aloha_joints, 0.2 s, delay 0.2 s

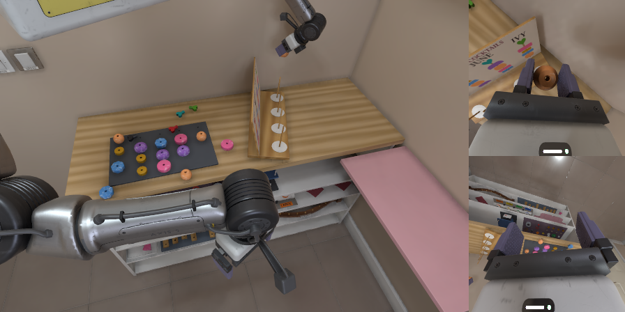R joints 43 14 -63 82 44 -93 55, 506 -43 1175, 0 0 -100, 0 -100 0, 94. L joints -49 62 10 72 65 -83 -19, -6 703 1116, -67 -3 -74, -4 100 0, 42. Torso joints 756. Base. Camera 631 -195 1679, -46 45 -76, 69 73 1
[-0.863, 1.084, 0.172, 1.254, 1.131, -1.455, -0.332, 0.44, 0.753, 0.246, -1.100, 1.432, 0.763, -1.624, 0.967, 1.00, 0.756, 0.000, 0.000, 0.000]

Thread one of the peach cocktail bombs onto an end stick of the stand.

[-0.879, 1.088, 0.184, 1.264, 1.135, -1.457, -0.328, 0.41, 0.755, 0.248, -1.098, 1.440, 0.765, -1.630, 0.969, 1.00, 0.743, 0.000, 0.000, 0.000]
